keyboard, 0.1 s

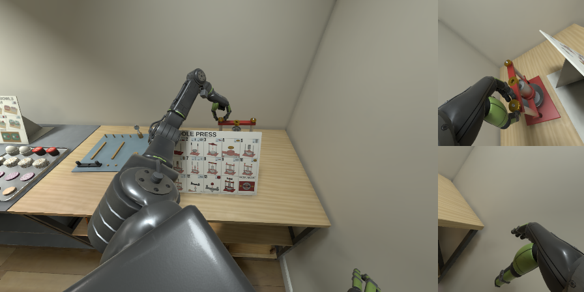R 355 574 27, 46 81 36, 64 -58 50, 96, tips 15 -12 123, 21 106 124, 4 106 125, -13 107 122, -28 104 102. L 10 404 653, 0 100 0, -98 0 -19, 28, tips 17 -25 124, 23 -68 125, 6 -68 125, -9 -40 58, -22 -40 53. Base. Head 51 43. Camera 645, 0 68 74, 100 0 0

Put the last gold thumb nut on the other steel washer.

L> s1 q11 x1
